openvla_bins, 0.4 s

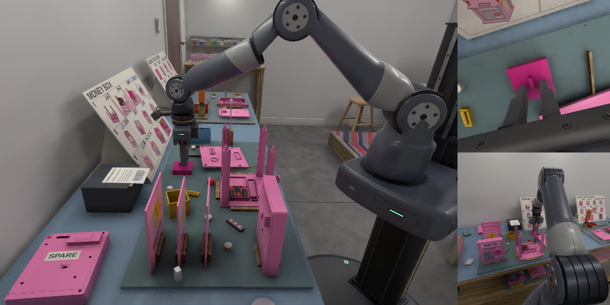R -138 21 857, -3 90 44, -4 -44 90, 20. Base. Camera 443, 4 -90 -44

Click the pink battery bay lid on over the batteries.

127 133 130 128 128 128 46 128 128 128
